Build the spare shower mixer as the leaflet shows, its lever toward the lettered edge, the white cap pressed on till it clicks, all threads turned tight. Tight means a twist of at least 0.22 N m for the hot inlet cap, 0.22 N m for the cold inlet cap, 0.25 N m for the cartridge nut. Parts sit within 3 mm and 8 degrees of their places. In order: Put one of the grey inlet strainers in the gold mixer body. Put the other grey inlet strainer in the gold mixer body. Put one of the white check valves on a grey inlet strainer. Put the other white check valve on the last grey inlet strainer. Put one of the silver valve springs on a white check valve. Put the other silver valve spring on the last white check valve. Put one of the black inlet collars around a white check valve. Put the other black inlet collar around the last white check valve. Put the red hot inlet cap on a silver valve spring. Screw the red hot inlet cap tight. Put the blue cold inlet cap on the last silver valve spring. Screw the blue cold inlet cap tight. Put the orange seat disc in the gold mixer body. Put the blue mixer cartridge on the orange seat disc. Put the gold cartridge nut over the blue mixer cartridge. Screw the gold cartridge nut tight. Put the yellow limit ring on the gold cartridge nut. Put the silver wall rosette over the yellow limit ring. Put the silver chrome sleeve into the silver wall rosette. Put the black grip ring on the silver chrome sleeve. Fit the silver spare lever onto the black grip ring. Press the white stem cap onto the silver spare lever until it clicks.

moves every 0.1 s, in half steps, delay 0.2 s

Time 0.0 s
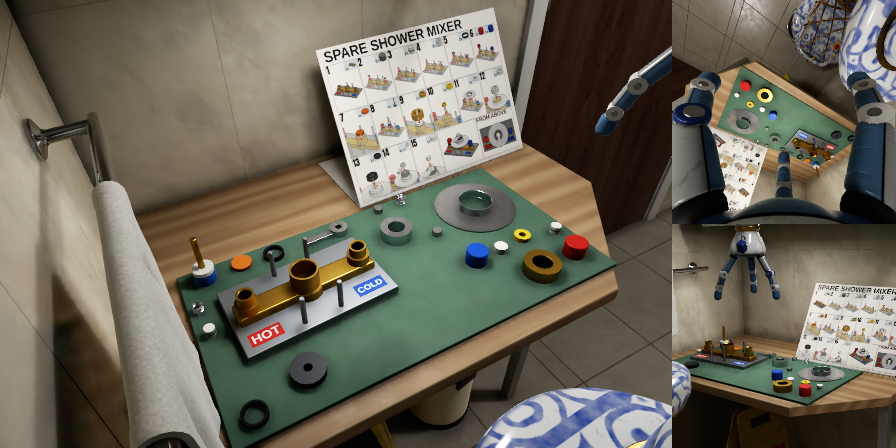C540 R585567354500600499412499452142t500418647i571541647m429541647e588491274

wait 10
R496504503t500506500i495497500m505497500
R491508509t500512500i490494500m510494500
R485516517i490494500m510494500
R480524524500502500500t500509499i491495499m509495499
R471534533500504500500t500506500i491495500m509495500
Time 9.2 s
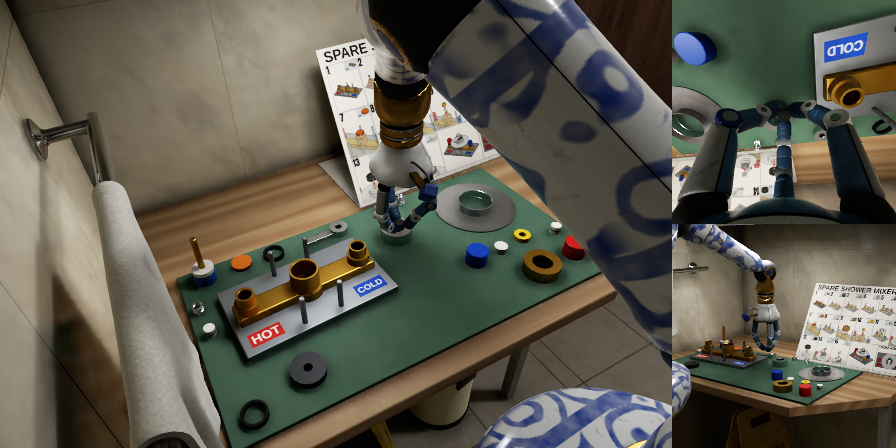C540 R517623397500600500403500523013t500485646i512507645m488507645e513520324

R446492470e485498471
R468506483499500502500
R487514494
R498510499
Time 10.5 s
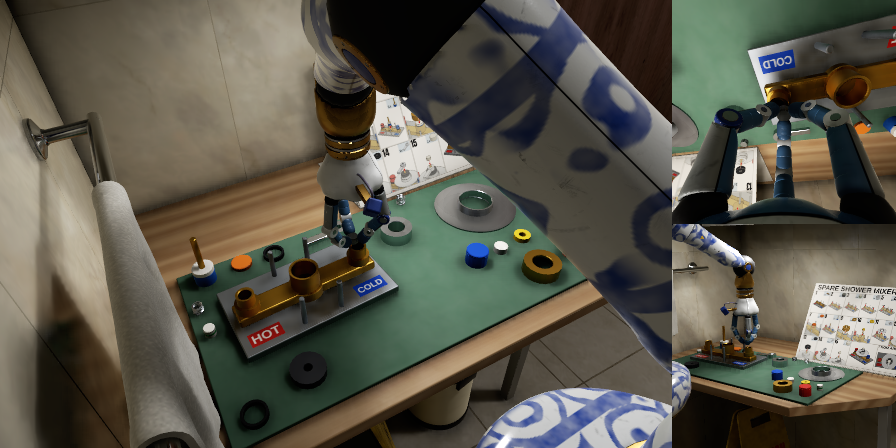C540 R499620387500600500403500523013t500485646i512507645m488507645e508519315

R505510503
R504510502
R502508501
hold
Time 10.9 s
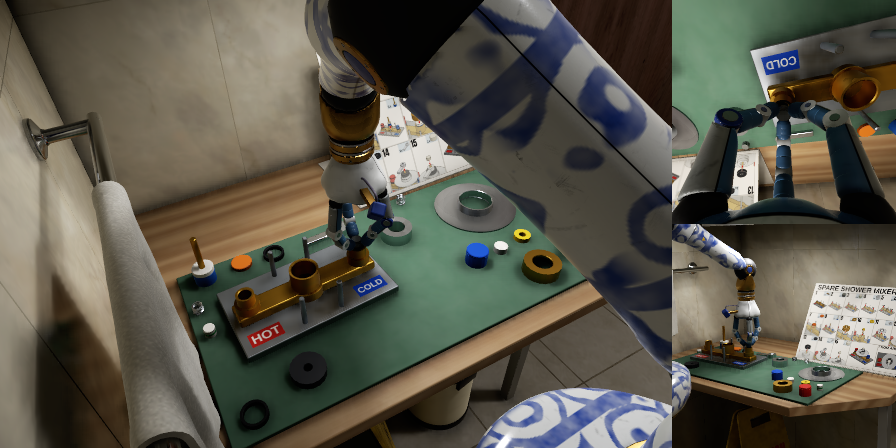C540 R500622387500600500403500523013t500485646i512507646m487507646e508520317

R500502500
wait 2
R500500500
R500498500t500505498i494496497m506497498
R500498500500502500500t500502499i498499499m502499499
R500498500500504500500t500499500i501500500m499500500
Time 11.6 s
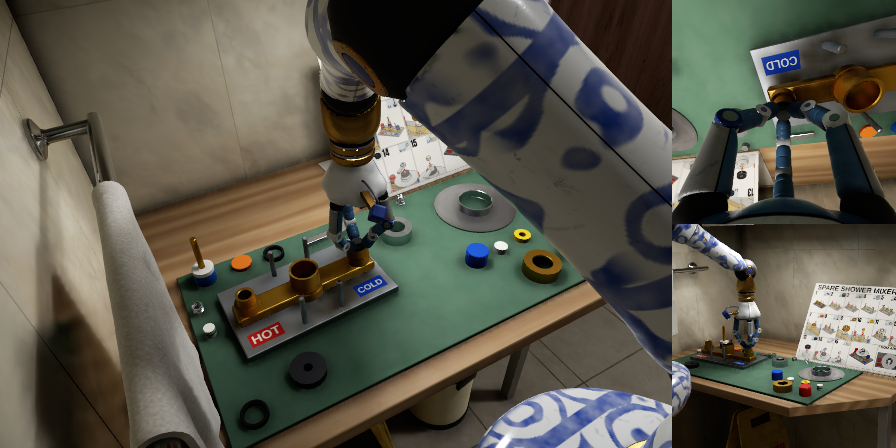C540 R500623387500600500403500523013t500485646i512507646m487507646e508520317

R500498500500502500500i501501500m499501500
R500500500500498500500t500498500i501501500m498501500
Rt500498500i502501500
Rt500497500i503501500m498501500
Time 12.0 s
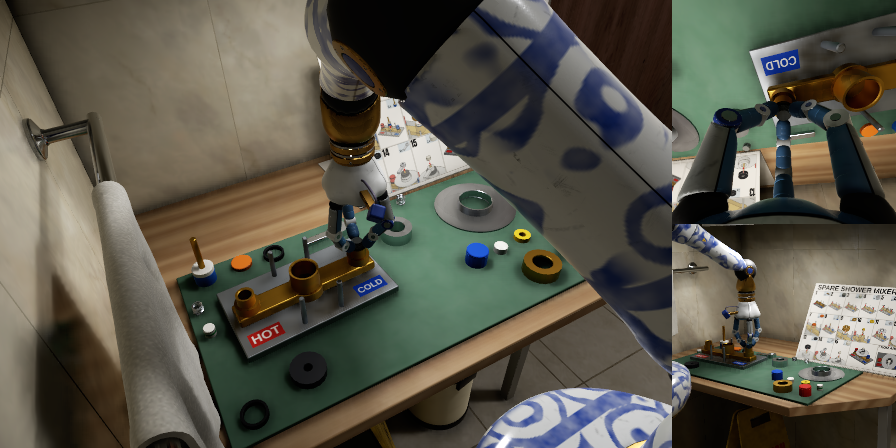C540 R500623387500600500403500524016t500484646i513508646m486507646e508520317

Ri503501500m498502500
Rt500498500i503501500m497502500
R502498501i502501500
R503490504t500499500
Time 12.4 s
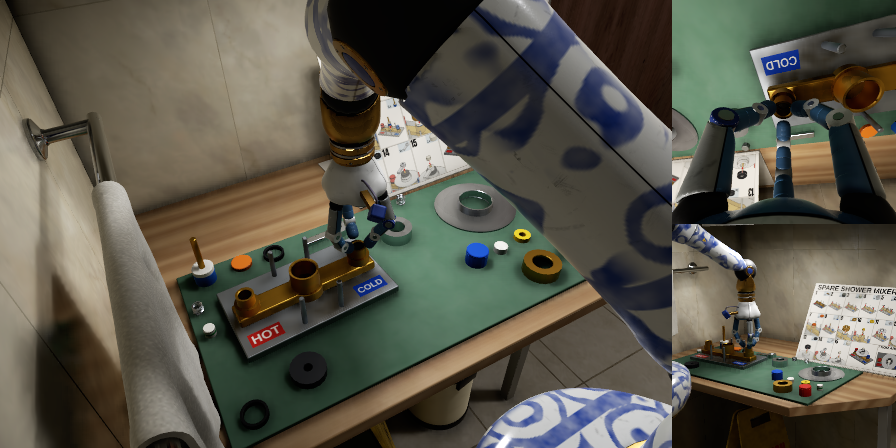C540 R500623387500600500403500523021t500481646i516509646m484508646e508520317

R505482509t500497500i503502500m497502500
R510484529
R516490554500498500500
R525502581
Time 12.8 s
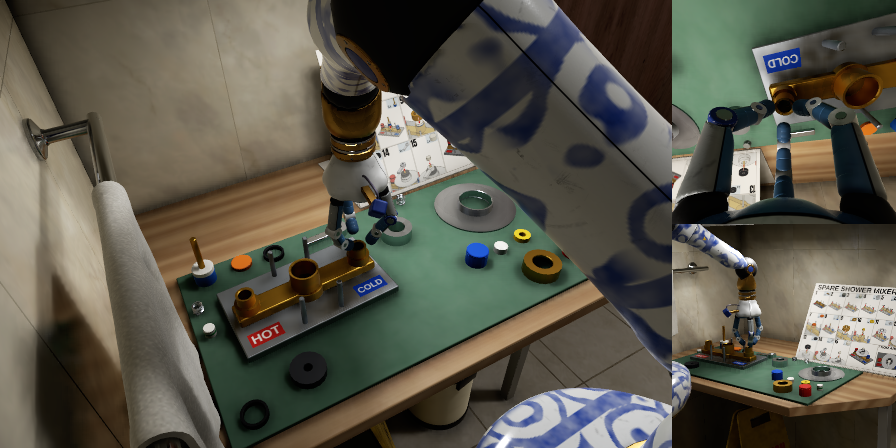C540 R501621388500600500403500523025t500479646i518510646m482510646e509520317

R531512597e513554575
R534518605e518566582
R532522604502498501500
R529526592
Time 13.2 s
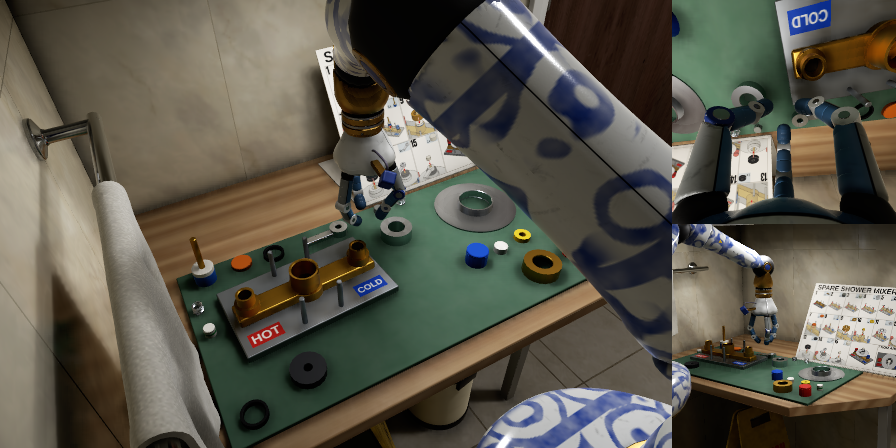C540 R505621404500600499403500522030t500477646i520511646m480512646e511527329

R524530571
R515530543
R505524518
R500514504
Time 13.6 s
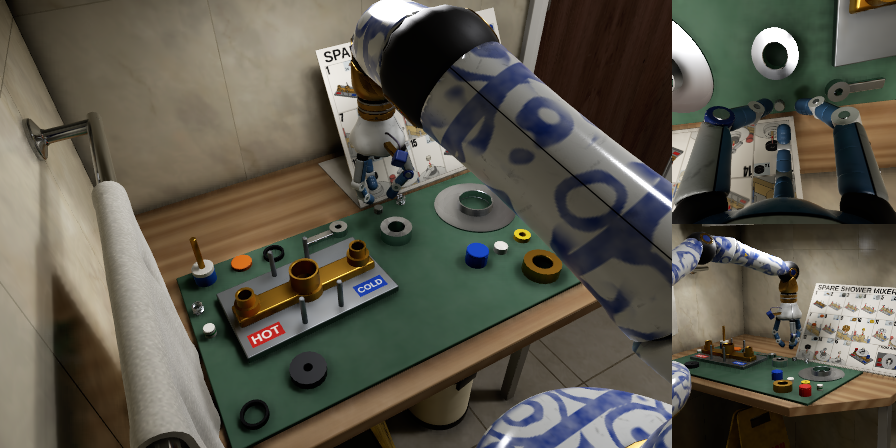C540 R511626424501600499402501522030t500477646i520511646m480512646e518542346

hold
hold
hold
R499508502
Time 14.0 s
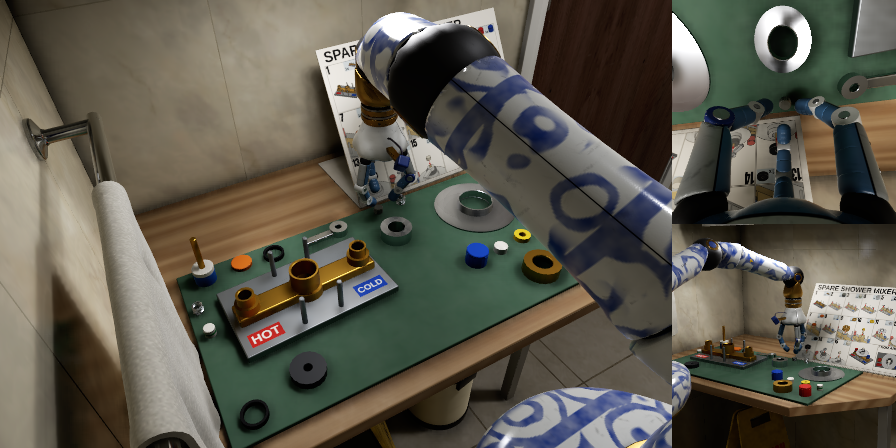C540 R512630426500600500402500522030t500477646i520511646m480512646e519545348

R498518504
R498530504
R496534503
R497528501
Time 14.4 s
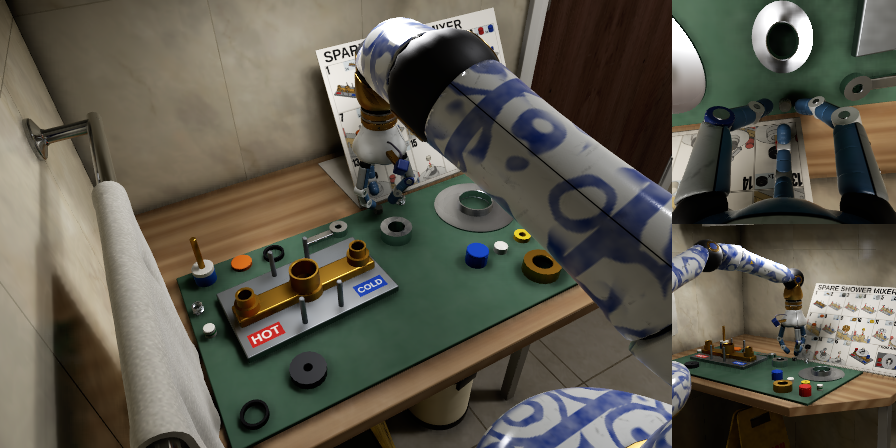C540 R512632426500600500402500522030t500477646i520511646m480512646e519546348

R500520500
hold
R500502500
hold
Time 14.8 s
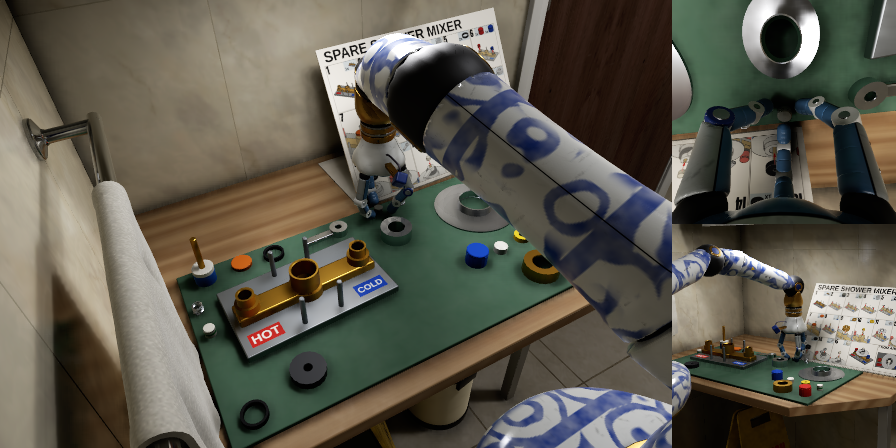C540 R512638427500600500402500522030t500477646i520511646m481511646e519549350

Rm499501501
hold
R498498499
R498496499t500502501i499499501m501499501
Rt500508500i494497500m507496500
Rt500507500m506497500
Rt500504498i494497498m507496497
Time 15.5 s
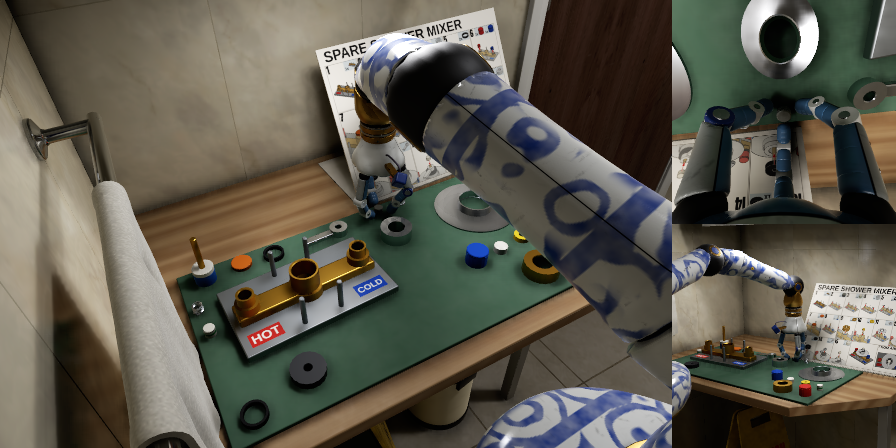C540 R511638426500600500402500522030t500477646i520511646m480511647e519549349

Rt500502500i499499500m502499500
Rt500504500i497498500m504498500
Rt500503501m499501501
Rt500499500i496498500
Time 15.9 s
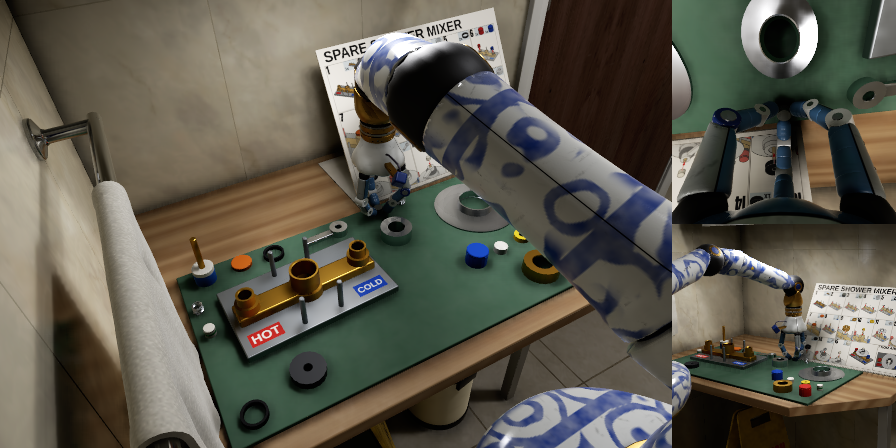C540 R511638427500600500402500522016t500484646i514508646m487508646e519549349

Rt500502499i497498499m504497498
Rt500506497i494496496m509495496
Ri495497497m508495496
Rm507496497
